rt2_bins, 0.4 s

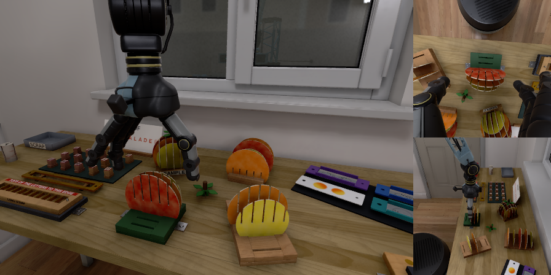R 507 -234 136, -4 0 -100, 38 92 -2, 141, tips 0 -84 176, 30 120 161, 0 81 178, -30 116 165. Camera 87 -297 344, 93 -10 -34, -11 -99 0

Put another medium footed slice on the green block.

0 112 68 148 129 126 156 17 128 128 128 128 129 127 128 128 128 128 132 125
